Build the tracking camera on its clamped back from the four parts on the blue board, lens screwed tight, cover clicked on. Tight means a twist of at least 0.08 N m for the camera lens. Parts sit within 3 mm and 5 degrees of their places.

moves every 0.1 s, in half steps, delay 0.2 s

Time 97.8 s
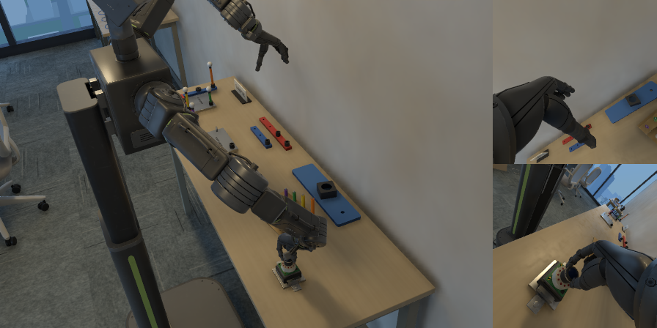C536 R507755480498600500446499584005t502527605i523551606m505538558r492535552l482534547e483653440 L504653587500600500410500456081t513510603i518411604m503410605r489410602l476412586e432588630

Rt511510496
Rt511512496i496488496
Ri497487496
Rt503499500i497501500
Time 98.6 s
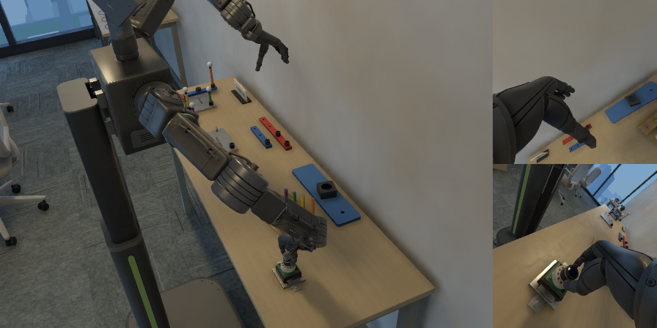C536 R507755480498600500446499584015t512521604i512557606m505538558r492535552l482534547e483653440 L504653587500600500410500456081t513510603i518411604m503410605r489410602l476412586e432588630

Rt487503500i513497500
Rt486507500i513493500
Rt492508500i508492500
Rt501511499i500490498
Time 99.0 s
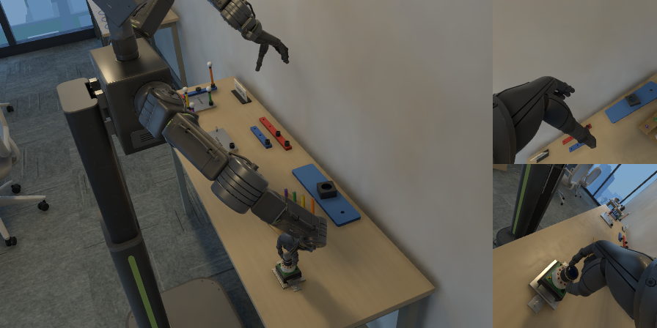C536 R507755480498600500446499584016t503519605i522558606m505538558r492535552l482534547e482653440 L504653587500600500410500456081t513510603i518411604m503410605r489410602l476412586e432588630

Rt508513499i493487497
Rt510513498i492487496
Rt510506499i494491497
Rt511506499
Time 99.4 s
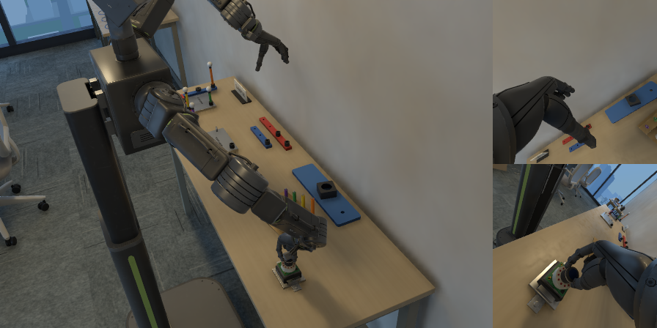C536 R507755480498600500446499584001t500530604i525549605m505538558r492535552l482534547e483653440 L504653587500600500410500456081t513510603i518411604m503410605r489410602l476412586e432588630

Ri494491496
Rt511507498
Rt511508497i493490495
R496500499t512510497
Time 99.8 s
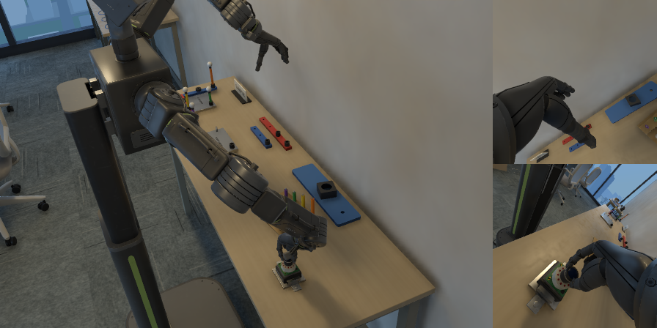C536 R507755480498600500446499584005t503527604i523551606m505538558r492535552l482534547e483653440 L504653587500600500410500456081t513510603i518411604m503410605r489410602l476412586e432588630

Rt512511496i495489495
Ri496488496
Rt509513496
Rt503497500i497502500
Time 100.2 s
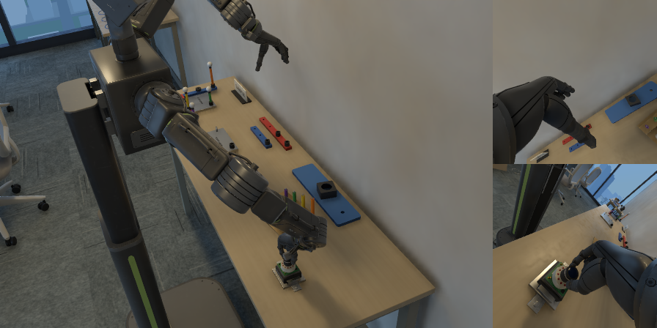C536 R507755480498600500446499584011t510523604i515555605m505538558r492535552l482534547e482653440 L504653587500600500410500456081t513510603i518411604m503410605r489410602l476412586e432588630

Rt501494500i499504500
Rt499494500i501504500
Rt494497500i506502500
Rt488502500i511498500
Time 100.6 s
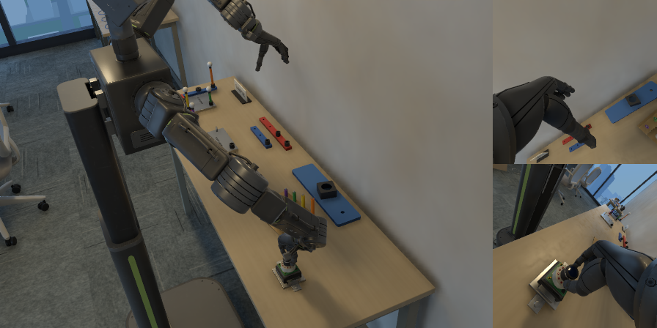C536 R506755480498600500446499584016t513520604i512558605m505538558r492535552l482534547e482653440 L504653587500600500410500456081t513510603i518411604m503410605r489410602l476412586e432588630

Rt486506500i514494500
Rt489508500i510493500
Rt498509500i503492499
Rt506512499i496489497
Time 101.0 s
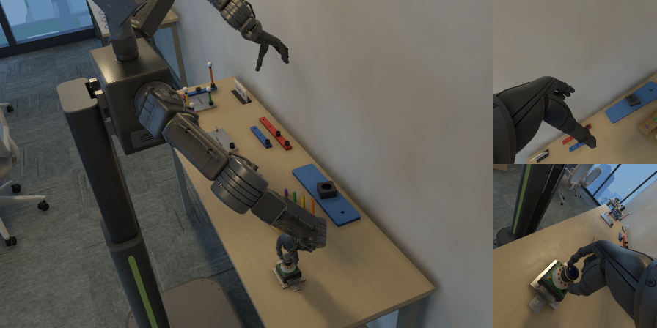C536 R506755480498600500446499584012t498522604i527555606m505538558r492535552l482534547e482653440 L504653587500600500410500456081t513510603i518411604m503410605r489410602l476412586e432588630

Rt510513498i492486496
Rt511508499i494490497
Ri494491497
Rt511506499
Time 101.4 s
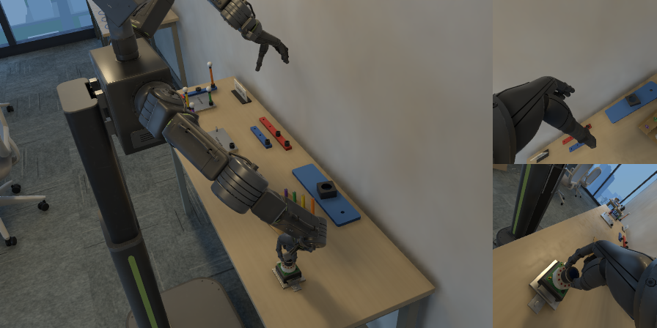C536 R506755480498600500446499584002t500529604i525549605m505538558r492535552l482534547e482653440 L504653587500600500410500456081t513510603i518411604m503410605r489410602l476412586e432588630

Rt511507498i494491496
Rt511509498i494491496
Rt512510497i494490496
Rt511511496i494489495
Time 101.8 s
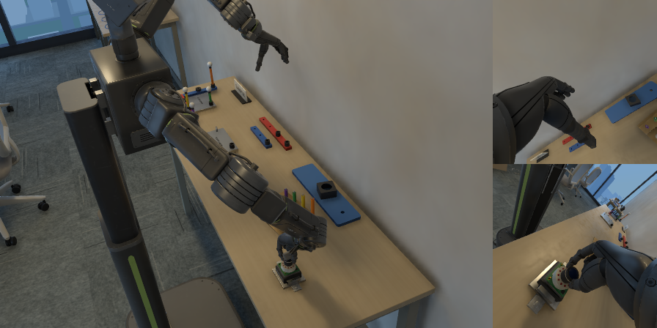C536 R506755480498600500446499584007t503525604i522552606m505538558r492535552l482534547e482653440 L504653587500600500410500456081t513510603i518411604m503410605r489410602l476412586e432588630

Rt511512496i496488496
Ri497487496
Rt503499500i498501500
Rt501496500i499504500
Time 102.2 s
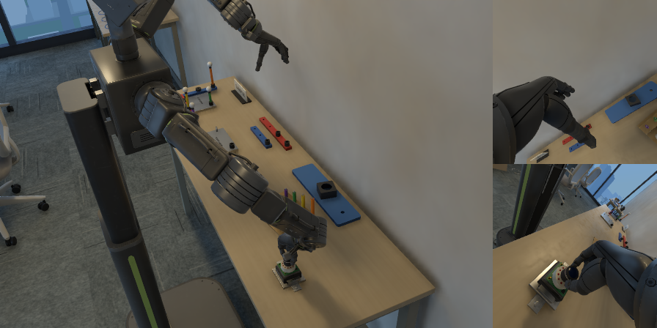C536 R506755480498600500446499584011t512523604i514555606m505538558r492535552l482534547e482653440 L504653587500600500410500456081t513510603i518411604m503410605r489410602l476412586e432588630

Rt499495500i500504500
Rt496496500i503503500
Rt491500500i509500500
Rt486504500i513496500
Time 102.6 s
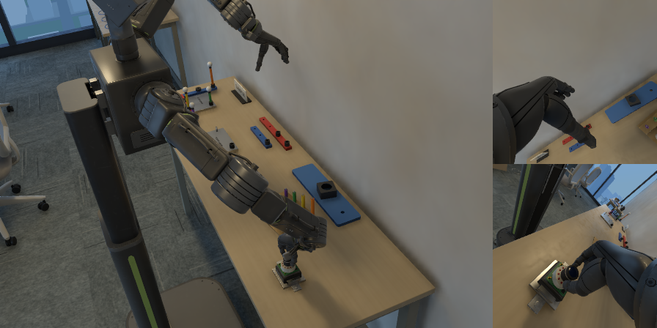C536 R506755480498600500446499584017t513519604i513559606m505538558r492535552l482534547e482653440 L504653587500600500410500456081t513510603i518411604m503410605r489410602l476412586e432588630

Rt487507500i513493500
Rt494508500i506492499
Rt503511499i498489498
Rt510514498i493487496
